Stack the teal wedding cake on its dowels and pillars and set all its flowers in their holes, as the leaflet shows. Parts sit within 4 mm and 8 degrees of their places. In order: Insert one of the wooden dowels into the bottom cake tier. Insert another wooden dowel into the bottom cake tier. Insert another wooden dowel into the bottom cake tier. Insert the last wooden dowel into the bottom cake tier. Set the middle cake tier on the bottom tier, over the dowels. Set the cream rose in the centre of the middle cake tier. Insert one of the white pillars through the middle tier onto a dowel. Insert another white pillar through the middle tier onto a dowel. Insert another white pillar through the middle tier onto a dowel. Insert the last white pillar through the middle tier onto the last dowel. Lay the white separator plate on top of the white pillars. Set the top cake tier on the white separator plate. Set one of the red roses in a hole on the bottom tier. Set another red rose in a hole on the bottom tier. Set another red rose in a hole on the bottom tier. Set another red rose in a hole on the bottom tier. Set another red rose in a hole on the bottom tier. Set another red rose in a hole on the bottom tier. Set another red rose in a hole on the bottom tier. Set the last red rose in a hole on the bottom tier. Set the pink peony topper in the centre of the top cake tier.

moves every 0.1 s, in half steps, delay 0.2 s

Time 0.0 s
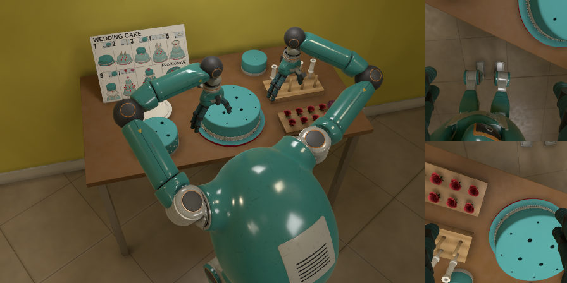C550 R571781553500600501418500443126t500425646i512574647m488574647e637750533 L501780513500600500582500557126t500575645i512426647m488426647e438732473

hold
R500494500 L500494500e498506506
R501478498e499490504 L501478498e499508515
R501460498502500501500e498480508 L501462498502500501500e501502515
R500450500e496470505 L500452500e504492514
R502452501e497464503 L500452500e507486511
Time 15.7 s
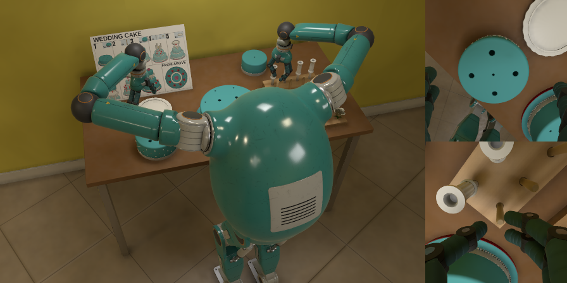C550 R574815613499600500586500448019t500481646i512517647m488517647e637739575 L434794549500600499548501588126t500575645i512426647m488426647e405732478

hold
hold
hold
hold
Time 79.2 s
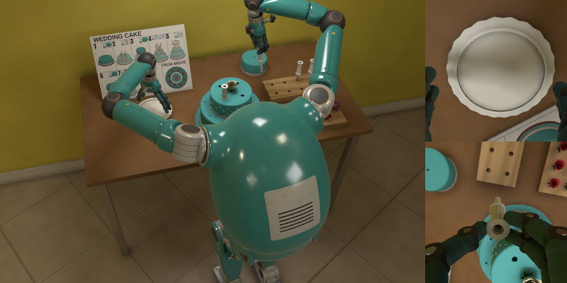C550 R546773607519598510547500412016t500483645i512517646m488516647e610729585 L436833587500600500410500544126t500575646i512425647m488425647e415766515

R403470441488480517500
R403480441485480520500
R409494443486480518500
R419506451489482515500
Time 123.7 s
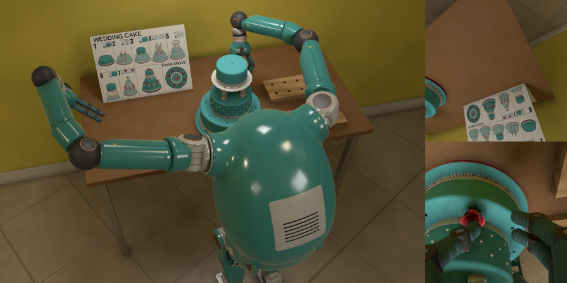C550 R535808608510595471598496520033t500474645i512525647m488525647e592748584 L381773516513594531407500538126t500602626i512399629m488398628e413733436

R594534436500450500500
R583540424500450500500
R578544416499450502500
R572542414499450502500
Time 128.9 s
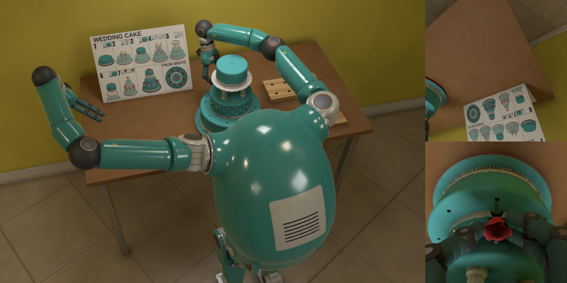C550 R504808598522596480569500572022t500480645i512519647m488519647e559751576 L381773516513594531407500538126t500602626i512399629m488398628e413733436

R498532499
R500534500
R502532501
R500526500
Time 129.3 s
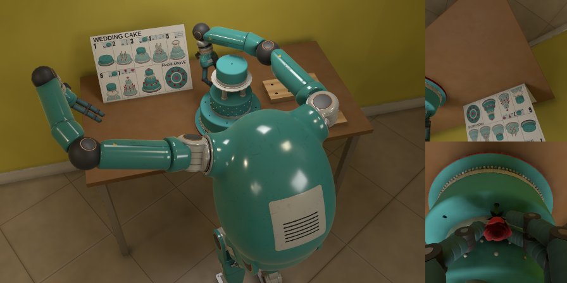C550 R503812598526594477570498572022t500480645i512519647m488519647e554754574 L381773516513594531407500537126t500602626i512399629m488398628e413733436

R500516500
R500506500
hold
hold
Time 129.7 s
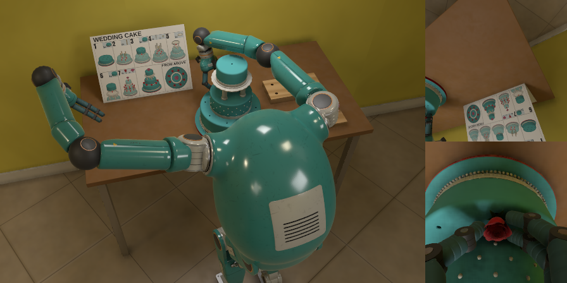C550 R503817598526594478569498572022t500480645i512519646m488519646e554757574 L381773516513594531407500538126t500602626i512399629m488398628e413733436

Rt500505498i500497499m500497499
R500500500t500500501i500500501m500499500
Rt500498500i500501500m500502500
R499498502t500497500i500503500m500503500
R496488505t500496500i500504500m500504500
R495474509t500496500i500505500m500505500
R501452521503498503500
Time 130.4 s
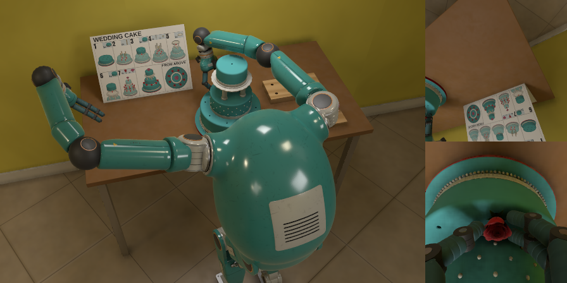C550 R503817598526594478569498572026t500477646i512520647m488521647e554757574 L381773516513594531407500538126t500602626i512399629m488398628e413733436

R515436537508496507500
R547440549513494513500
R575458554514492515500
R600474549512490514500
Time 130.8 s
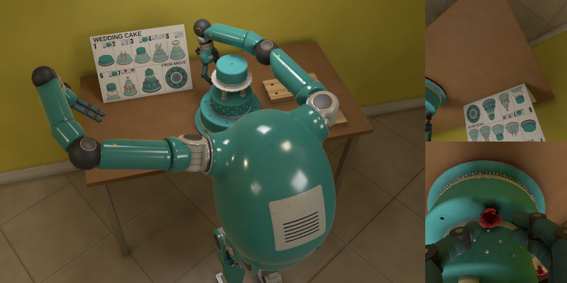C550 R504807603524595481569498573034t500474646i512525647m488525647e554752574 L381773516513594531407500538126t500602626i512399629m488398628e413733436

R614488539511486512500
R618500517503484503500e629484517
R616508491494480494500e599488507
R604514464485480481500
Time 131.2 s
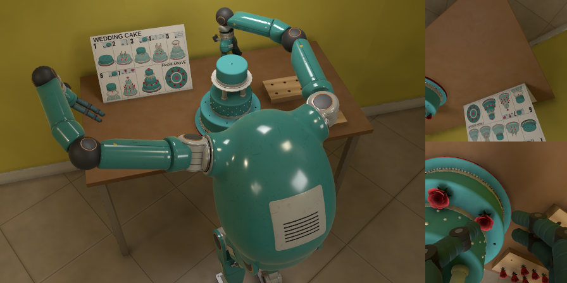C550 R524801613515599491563498578035t500473646i512525647m488525647e582745583 L381773516513594531407500538126t500602626i512399629m488398628e413733436

R594516442480480470500
R584524428479480466500e532496498
R580526423479482466500e523478493 Le503496499
R585528425484488472500e533472490
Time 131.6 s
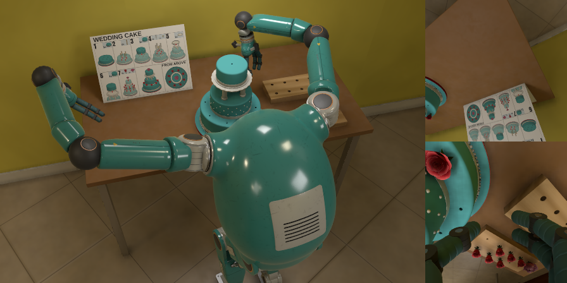C550 R548804607528595485550498586035t500473646i512525647m488525647e599744583 L381773516513594531407500538126t500602626i512399629m488398628e413733436

R594534432490492480500e556486489 Le499506502
R601534447497496495500e591496479
R612538460502500507500e616502466
R616536474509502518500
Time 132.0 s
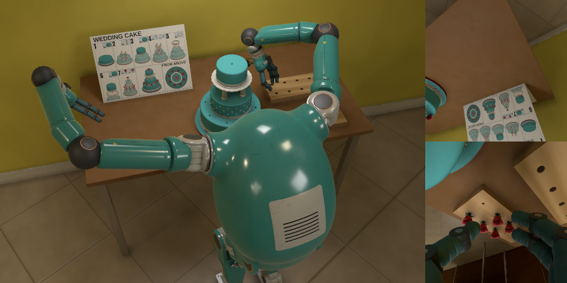C550 R567810591548585480541499591035t500473646i512525647m488525647e608739581 L381773516513594531407500538126t500602626i512399629m488398628e413733436

R617540481511502525500
R611538483511502525500
R602534485510500520500
R576524487506498513500
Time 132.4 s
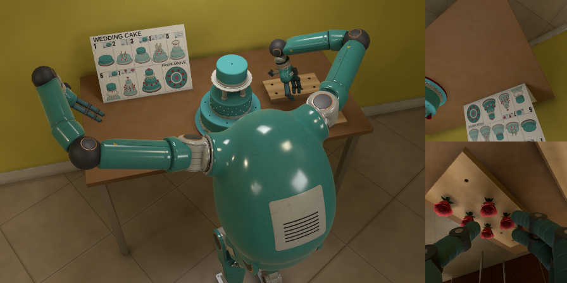C550 R592819585537591484541500591035t500473646i512525647m488525647e637740570 L381773516513594531407500538126t500602626i512399629m488398628e413733436

R546516488503496505500
R521508492
hold
hold
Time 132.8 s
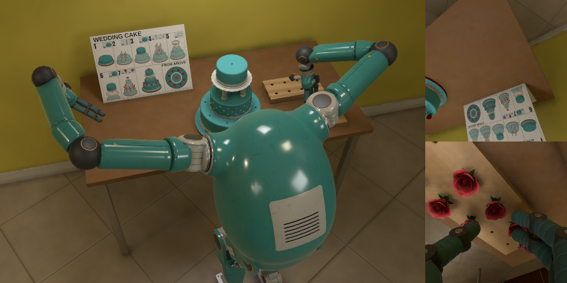C550 R608825581527596488540500592035t500473646i512525647m488525647e654741555 L381773516513594531407500537126t500602626i512399629m488398628e413733436

R498518499
R494538498t500505500i500495500m500496500
R496546499t500506500i500494500m500495500
R499540497t500506500m500495500
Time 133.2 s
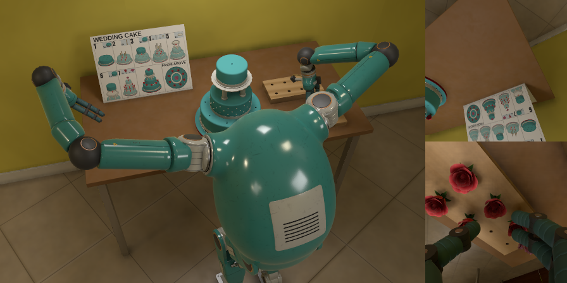C550 R609826581527596488540500592035t500473646i512525647m488525647e654742555 L381773516513594531407500538126t500602626i512399629m488398628e413733436

R501524498t500506500i500494500m500495500
R500508500t500501500i500499500m500495500
R500502500t500503499i500498499m500498499
Rt500506497i500496498m500496498
